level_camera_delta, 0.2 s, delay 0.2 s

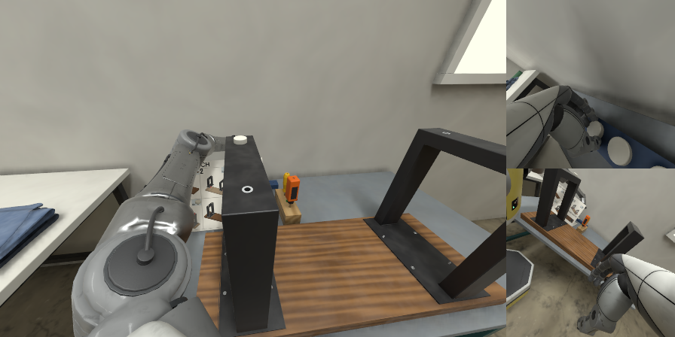R 522 251 -212, 0 100 0, -15 0 99, 68, tips 12 8 134, 24 93 135, 7 93 135, -12 94 131. L -141 556 796, -2 100 -4, 92 0 -40, 24, tips 15 -27 134, 26 -68 136, 6 -67 135, -11 -44 65. Base. Head 45 30. Camera 1263, 0 50 87, 100 0 0

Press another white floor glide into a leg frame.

R500500501500500500499t500501500i500499500m500500500r500500500 L500492500500500500485t501477494i498514496m499510496r500498496 B500500500
